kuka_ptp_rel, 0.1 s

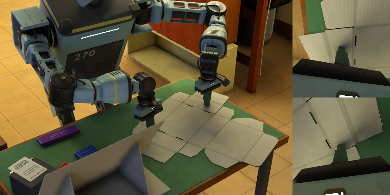R joints 106 8 -95 92 -112 80 -105, 483 42 17, 17 5 -98, 20 -98 -2, 0. L joints 106 68 -95 114 -101 78 -127, 439 352 15, 0 1 -100, 9 -100 -1, 0. Torso joints 397. Base. Camera 1772 -788 1145, -72 45 -54, 53 85 0

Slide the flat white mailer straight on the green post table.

R: PTP_REL {A1 -0.07, A2 0.79, A3 -0.12, A4 2.38, A5 -0.56, A6 0.79, A7 3.12}
L: PTP_REL {A1 -0.01, A2 -0.75, A3 0.18, A4 0.04, A5 -0.23, A6 0.41, A7 -0.11}
L: GRIP(0.8)
